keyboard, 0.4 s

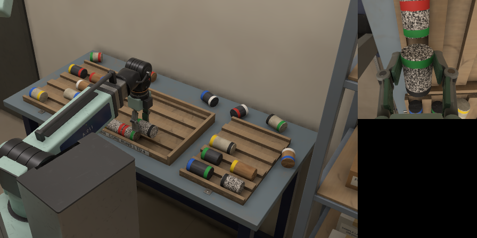R -128 1007 1321, -1 100 1, 57 0 82, 47. Base. Camera 1082, 1 60 80, 100 -1 0

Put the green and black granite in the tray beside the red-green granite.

> f4 x12
